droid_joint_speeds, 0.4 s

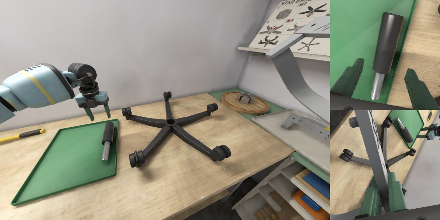R joints 154 61 -80 84 -43 102 -118, 412 -307 490, 16 64 -75, 18 73 66, 11. L joints 122 39 -93 68 -84 96 46, 608 313 151, -2 0 -100, 28 -96 -1, 64. Torso joints 436. Base. Head 0 35. Camera 186 0 485, 82 0 -57, 0 -100 0

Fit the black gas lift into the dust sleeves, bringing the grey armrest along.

[0.00, 0.00, 0.00, 0.00, 0.00, 0.00, 0.00, 1.00, -0.22, -0.32, -0.03, -0.66, -0.08, -0.19, -0.35, 0.42, 0.000, 0.000, 0.000, 0.000, 0.00, 0.00]
